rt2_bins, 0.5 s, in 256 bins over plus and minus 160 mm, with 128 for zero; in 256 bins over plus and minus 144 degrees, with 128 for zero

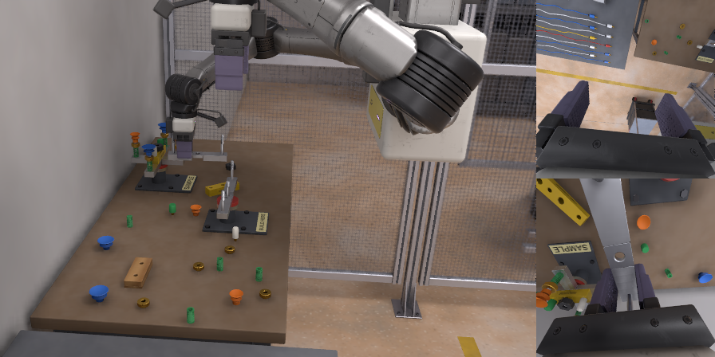R 565 -164 1021, 1 0 -100, -9 100 0, 28. L 380 439 1387, 0 0 -100, 0 -100 0, 94. Base. Camera 299 1301 1592, 2 -92 -40, -100 -4 4

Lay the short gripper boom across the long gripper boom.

0 64 182 121 128 128 124 252 128 128 128 128 128 128 0 128 128 128
